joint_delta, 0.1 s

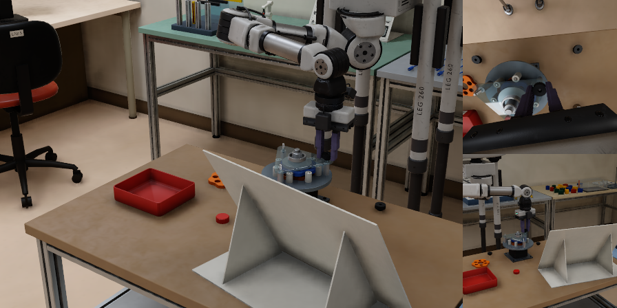R joints 49 103 -86 125 -77 86 71, 618 101 919, 0 0 -100, -9 100 0, 24. Torso joints 599. Base. Camera 2000 778 1591, -75 -52 -40, -56 83 -1

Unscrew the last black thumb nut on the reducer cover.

R500476514502488525185476 B500500500
